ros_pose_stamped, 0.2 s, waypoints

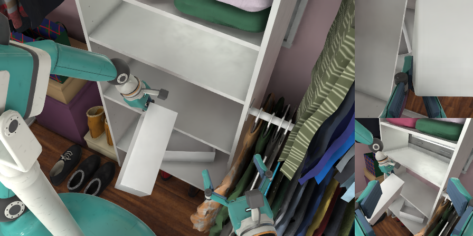R 307 -262 1273, 74 67 -7, 67 -73 15, 96. L 519 58 982, 27 -28 -92, -96 -17 -23, 2. Camera -43 -317 1937, 50 25 -83, 47 -88 1
right_pose: {position: {x: 0.3073, y: -0.2618, z: 1.2725}, orientation: {x: -0.661, y: -0.315, z: -0.653, w: 0.195}}
right_gripper: {position: 0.0960}
left_pose: {position: {x: 0.5190, y: 0.0580, z: 0.9821}, orientation: {x: 0.739, y: -0.644, z: 0.198, w: 0.016}}
left_gripper: {position: 0.0023}

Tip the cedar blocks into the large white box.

left_pose: {position: {x: 0.5143, y: 0.0734, z: 0.9459}, orientation: {x: 0.808, y: -0.551, z: 0.199, w: 0.058}}
left_gripper: {position: 0.0001}
